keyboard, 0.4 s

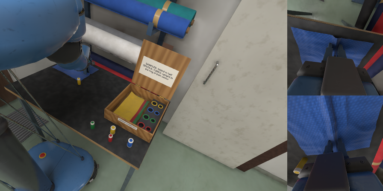R -324 740 979, 0 100 0, 43 0 90, 20. L -504 740 1066, 0 100 0, 43 0 90, 20. Base. Camera 753, 15 67 73, 97 -22 0

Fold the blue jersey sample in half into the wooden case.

R> a1 s1 x5 L> w1 x5
